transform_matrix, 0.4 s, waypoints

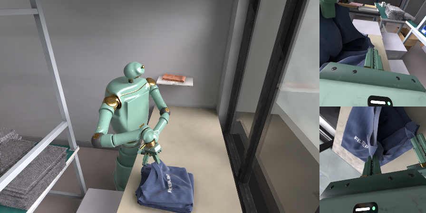R 537 -331 1022, 38 3 -92, -91 15 -38, 3. L 429 -329 946, 31 -89 -34, -95 -30 -9, 3. Base. Camera 1027 -1061 1877, -48 74 -47, 84 55 1
right matrix: -0.127 -0.915 0.384 0.537 -0.988 0.149 0.029 -0.331 -0.084 -0.376 -0.923 1.022; gripper: 0.003
left matrix: 0.025 -0.951 0.308 0.429 -0.352 -0.296 -0.888 -0.329 0.935 -0.087 -0.343 0.946; gripper: 0.003
base: 0.000 0.000 0.000

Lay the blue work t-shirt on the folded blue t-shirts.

right matrix: -0.128 -0.915 0.383 0.536 -0.988 0.150 0.029 -0.331 -0.084 -0.375 -0.923 1.022; gripper: 0.000
left matrix: 0.024 -0.951 0.308 0.432 -0.353 -0.296 -0.887 -0.337 0.935 -0.087 -0.343 0.939; gripper: 0.000
